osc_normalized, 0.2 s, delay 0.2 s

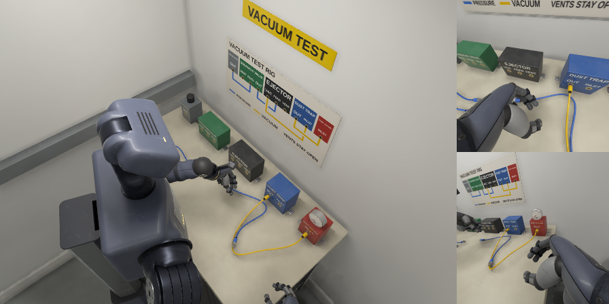R 350 -232 132, -18 72 -67, 93 35 13, 26, tips 15 26 125, 24 67 125, 6 68 125, -10 40 66, -21 39 60. L 359 193 118, 22 -46 -86, -53 -80 30, 26, tips 15 -26 124, 24 -67 125, 7 -68 125, -10 -40 66, -21 -39 59. Base. Camera 117 -436 1246, 20 57 -79, 95 -33 1

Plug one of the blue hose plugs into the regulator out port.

[0.000, 0.000, 0.000, 0.000, 0.000, 0.000, 0.46, 0.000, 0.000, 0.000, 0.000, 0.000, 0.000, 0.000, 0.000, 0.000, 0.000, 0.000, 0.000, 0.000, 0.000, 0.000, -0.094, 0.201, -0.007, 0.061, -0.042, -0.081, 0.46, 0.000, 0.000, 0.000, 0.000, 0.000, 0.000, 0.000, 0.000, 0.000, 0.000, 0.000, 0.000, 0.000, 0.000, 0.000, 0.000, 0.000, 0.000]
